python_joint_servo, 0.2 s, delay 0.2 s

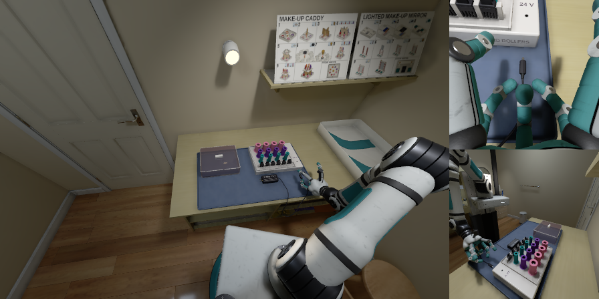R joints 43 49 120 -66 -48 152, 552 -226 53, 77 20 -61, -28 -74 -61, 61, tips 0 -73 147, 108 -35 132, 12 17 146, 12 -17 99, -19 -6 147. Torso joints 745. Base. Camera 19 196 869, 64 10 -76, 16 -99 0
arm.servo_j([0.749, 0.852, 2.098, -1.147, -0.830, 2.658])
arm.gripper.move(0.061)
arm.move_thumb(0.000, -0.073, 0.147)
arm.move_index(0.108, -0.035, 0.132)
arm.move_middle(0.012, 0.017, 0.146)
arm.move_ring(0.012, -0.017, 0.099)
arm.move_little(-0.019, -0.006, 0.147)
torso.move(0.745)
base.move(0.000, 0.000, 0.000)

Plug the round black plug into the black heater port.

arm.servo_j([0.760, 0.880, 2.074, -1.183, -0.843, 2.730])
arm.move_little(-0.019, -0.007, 0.147)
